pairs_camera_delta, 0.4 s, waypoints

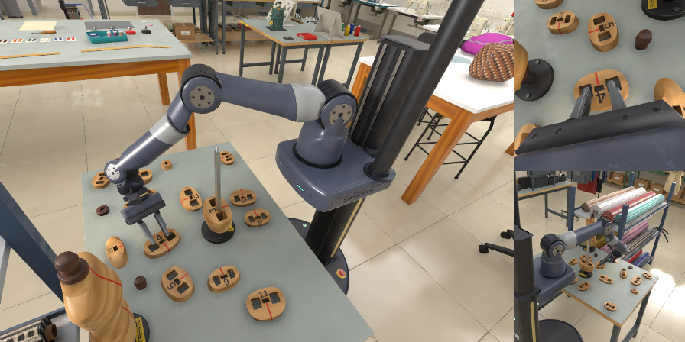R -294 197 773, 42 90 16, -69 42 -59, 33. Base. Camera 1448, 9 -76 -65

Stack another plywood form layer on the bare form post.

position x=+6 y=+11 z=+3 rotation rx=+0.0 ry=-0.1 rz=-0.1 | base forward=+0 left=+0 turn_left=+0.0
